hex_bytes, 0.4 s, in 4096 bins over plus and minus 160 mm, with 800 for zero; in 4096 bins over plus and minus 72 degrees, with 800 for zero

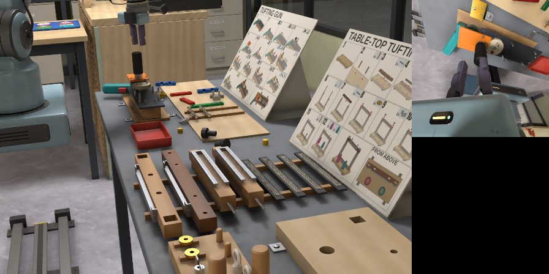R -208 277 1693, 3 100 3, 73 -1 -68, 24. Base. Camera 1218, -1 33 94, 100 4 0

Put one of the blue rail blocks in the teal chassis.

A3471895E83E84B46BA90800800800
